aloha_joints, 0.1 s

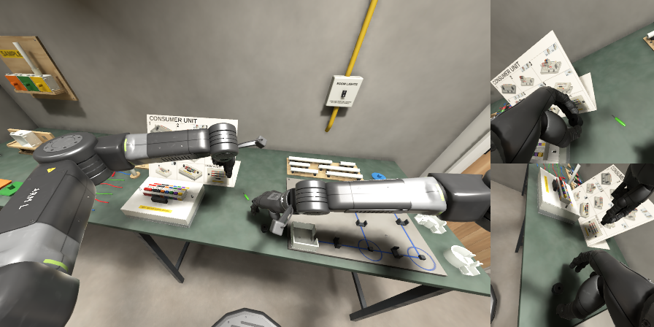R joints 95 32 -110 118 57 -43 48, 390 -1 76, 0 0 -100, 58 81 -1, 72, tips 15 3 125, 24 91 125, 6 90 125, -10 40 67, -21 39 60. L joints 92 37 -89 109 54 -93 93, 506 148 167, 0 0 -100, -93 -38 0, 18, tips 15 -31 124, 24 -64 125, 6 -64 125, -10 -43 56, -22 -42 51. Torso joints 323. Base. Head 10 39. Camera 87 15 574, 75 13 -65, 17 -99 0
[1.607, 0.644, -1.559, 1.901, 0.945, -1.630, 1.616, 0.19, 0.015, -0.031, 0.124, 0.024, -0.064, 0.125, 0.006, -0.064, 0.125, -0.010, -0.043, 0.056, -0.022, -0.042, 0.051, 1.663, 0.555, -1.928, 2.062, 0.989, -0.758, 0.830, 0.75, 0.015, 0.003, 0.125, 0.024, 0.091, 0.125, 0.006, 0.090, 0.125, -0.010, 0.040, 0.067, -0.021, 0.039, 0.060, 0.323, 0.000, 0.000, 0.000, 0.169, 0.680]

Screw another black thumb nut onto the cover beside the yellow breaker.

[1.599, 0.628, -1.564, 1.888, 0.936, -1.626, 1.623, 0.04, 0.015, -0.042, 0.120, 0.023, -0.059, 0.124, 0.006, -0.059, 0.123, -0.010, -0.042, 0.056, -0.022, -0.042, 0.051, 1.649, 0.554, -1.930, 2.057, 0.971, -0.755, 0.835, 0.73, 0.015, 0.006, 0.125, 0.024, 0.088, 0.125, 0.006, 0.088, 0.125, -0.010, 0.041, 0.067, -0.021, 0.039, 0.060, 0.323, 0.000, 0.000, 0.000, 0.167, 0.680]
